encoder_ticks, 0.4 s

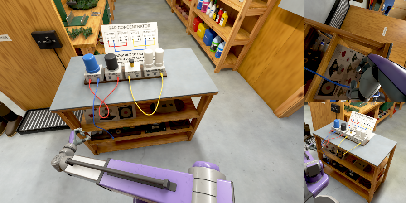R joints -65 70 180 -76 -70 30, 510 503 726, 59 -69 -41, 76 65 0, 14, tips 17 25 104, 17 70 105, 6 37 87, -9 31 79, -18 32 70. Torso joints 549. Base. Camera 32 160 1525, 64 -11 -76, -16 -99 0
1306,2844,180,1179,1251,2395,14,17,25,104,17,70,105,6,37,87,-9,31,79,-18,32,70,549,0,0,2048

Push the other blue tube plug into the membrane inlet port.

1306,2843,180,1179,1251,2396,14,17,25,104,17,70,105,6,37,87,-9,31,78,-18,33,71,501,0,0,2048
